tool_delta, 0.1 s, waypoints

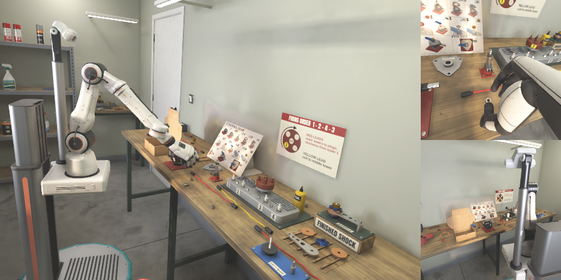R -97 580 1483, 4 91 41, 100 -1 -8, 17, tips 24 39 154, 25 93 157, 9 62 105, -14 57 94, -30 56 85. Base. Camera 681, 2 27 96, 100 -8 0

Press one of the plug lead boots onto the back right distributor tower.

R504518527516503472499t500500500i500501499m500500500r500500501l501501500 B500500500
